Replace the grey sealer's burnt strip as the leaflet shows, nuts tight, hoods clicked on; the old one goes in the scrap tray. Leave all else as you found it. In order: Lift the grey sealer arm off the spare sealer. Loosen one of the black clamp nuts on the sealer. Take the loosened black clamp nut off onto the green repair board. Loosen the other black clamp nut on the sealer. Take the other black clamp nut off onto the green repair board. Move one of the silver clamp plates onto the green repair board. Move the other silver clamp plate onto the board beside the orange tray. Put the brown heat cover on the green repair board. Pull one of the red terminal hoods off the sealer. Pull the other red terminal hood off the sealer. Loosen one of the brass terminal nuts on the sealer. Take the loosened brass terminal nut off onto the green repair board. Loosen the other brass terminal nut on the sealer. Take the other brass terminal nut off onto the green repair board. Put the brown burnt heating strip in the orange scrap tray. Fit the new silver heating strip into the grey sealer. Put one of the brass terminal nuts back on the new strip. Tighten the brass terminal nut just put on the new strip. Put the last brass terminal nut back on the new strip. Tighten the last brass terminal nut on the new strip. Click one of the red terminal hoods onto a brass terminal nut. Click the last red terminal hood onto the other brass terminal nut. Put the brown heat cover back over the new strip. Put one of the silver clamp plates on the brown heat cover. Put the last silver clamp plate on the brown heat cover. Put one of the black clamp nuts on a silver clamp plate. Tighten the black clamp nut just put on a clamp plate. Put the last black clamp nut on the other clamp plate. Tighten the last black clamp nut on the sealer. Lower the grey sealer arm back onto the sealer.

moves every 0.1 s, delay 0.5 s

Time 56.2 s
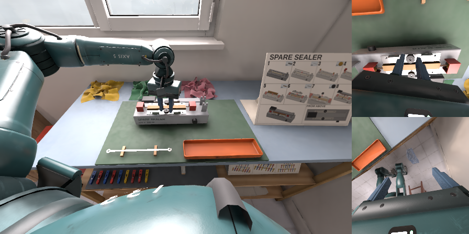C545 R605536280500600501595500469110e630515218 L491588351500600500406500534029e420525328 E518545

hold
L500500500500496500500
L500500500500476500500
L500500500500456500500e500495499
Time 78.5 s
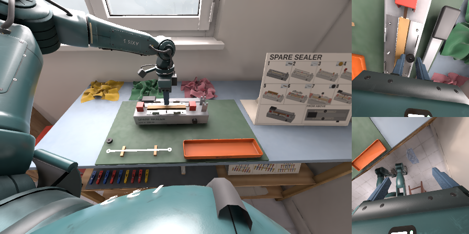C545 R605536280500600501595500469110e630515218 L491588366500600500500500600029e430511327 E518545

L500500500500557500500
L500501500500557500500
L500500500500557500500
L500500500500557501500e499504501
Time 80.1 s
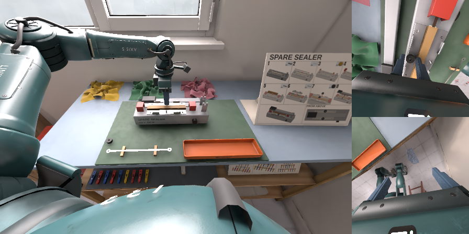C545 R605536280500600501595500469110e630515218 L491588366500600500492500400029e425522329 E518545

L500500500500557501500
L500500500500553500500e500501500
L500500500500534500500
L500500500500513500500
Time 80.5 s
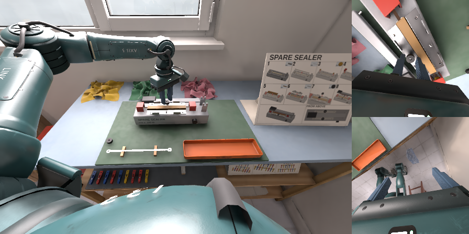C545 R605536280500600501595500469110e630515218 L491588366500600500421501438029e425524329 E518545

hold
L500500500500500500471
hold
hold
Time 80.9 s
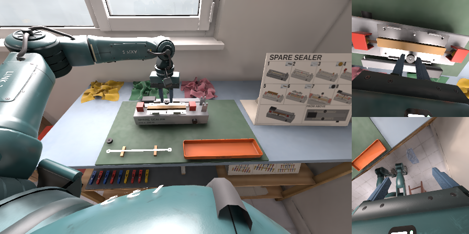C545 R605536280500600501595500469110e630515218 L491588366500600500401500515029e425526329 E518545

hold
L500500500500496500500
L500500500500476500500
L501500500500456499500
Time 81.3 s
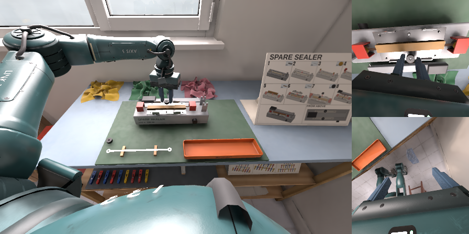C545 R605536280500600501595500469110e630515218 L491588366500600500403500526024e425525329 E518545

L501500500500446499500
L501500500500444499500
L500500500500444499500e500494499
L500500500500444499500
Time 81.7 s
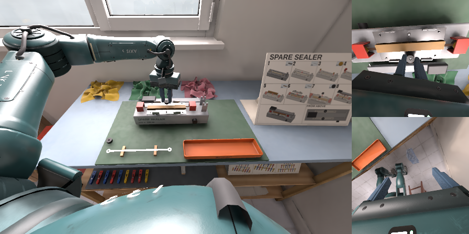C545 R605536280500600501595500469110e630515218 L491588366500600500403500524021e425525329 E518545

L500500500500444499500
L501500500500443499500
L501500500500443499500e502493499
L501500500500443499500
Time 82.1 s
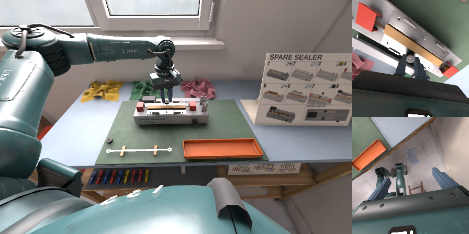C545 R605536280500600501595500469110e630515218 L491588366500600500411500454021e425525329 E518545

L500500500501443499500
L500500500501444500500
L500500500500444500500
L500500500500443499500e503492499
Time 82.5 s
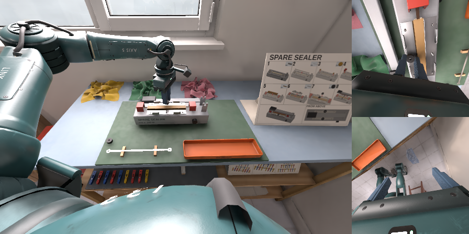C545 R605536280500600501595500469110e630515218 L491588366500600500474500404021e425523329 E518545

L500500500500443499500
L500500500500444499500
L500500500500447500500
L500500500500451500500
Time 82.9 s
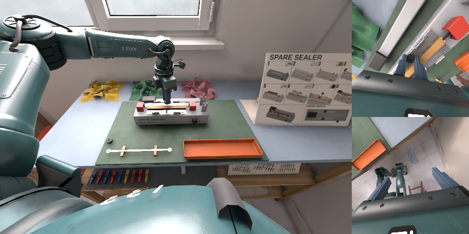C545 R605536280500600501595500469110e630515218 L491588366500600501553501415021e426520329 E518545

L500500500500454499500
L500500500500454499500e502493498
L500500500500455499500
L500500500500455499500
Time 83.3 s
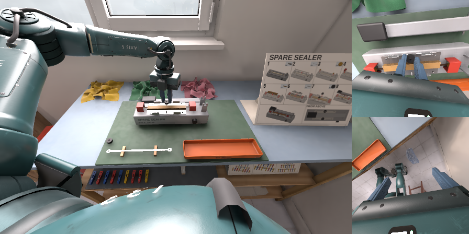C545 R605536280500600501595500469110e630515218 L491588366500600501598500481021e427518328 E518545

L500500500500454499500
L500500500500454499500
L500500500500455500500e505491498
L500500500500458500500
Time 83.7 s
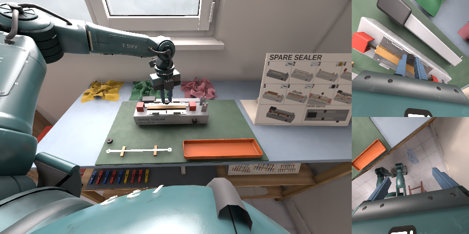C545 R605536280500600501595500469110e630515218 L491588366500600501587500549021e428515328 E518545

L500500500500472500500
hold
hold
hold
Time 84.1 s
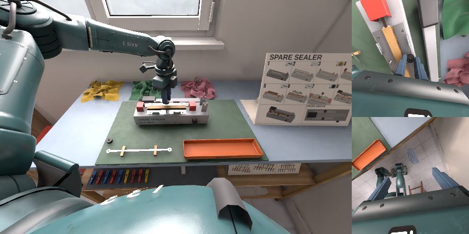C545 R605536280500600501595500469110e630515218 L491588366500600501537500593021e429513327 E518545

L500500500500500500510
L500500500500500500509
hold
hold
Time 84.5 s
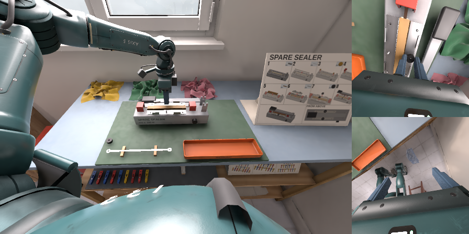C545 R605536280500600501595500469110e630515218 L491588366499600500498500600021e430511327 E518545

L500500500500513500500
L500500500500535500500
L500500500500551500500
L500500500500556500500
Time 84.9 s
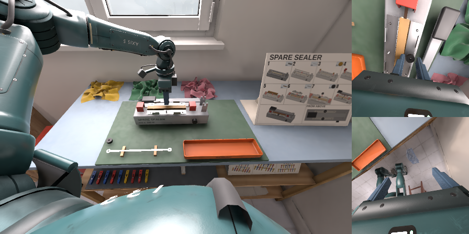C545 R605536280500600501595500469110e630515218 L491588366499600500498500600030e430511327 E518545

L500500500500556501500
L500500500500557501500e498505501
L500500500500557500500
L500500500500556500500
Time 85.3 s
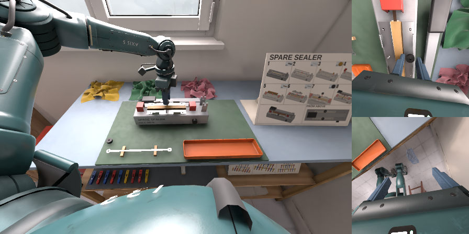C545 R605536280500600501595500469110e630515218 L491588366500600500530500595030e430512327 E518545

L500500500500556501500
L500500500500557501500
L500500500500557500500e498505501
L500500500500557500500
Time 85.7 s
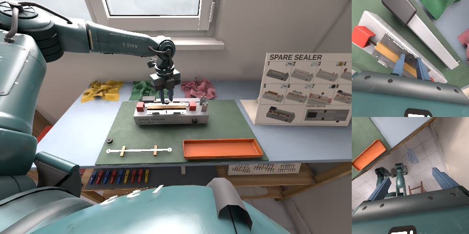C545 R605536280500600501595500469110e630515218 L491588366500600500591500542030e428515328 E518545

L501500500500557500500
L500500500500556500500
L499500500500556500500e498503500
L500500500500557500500
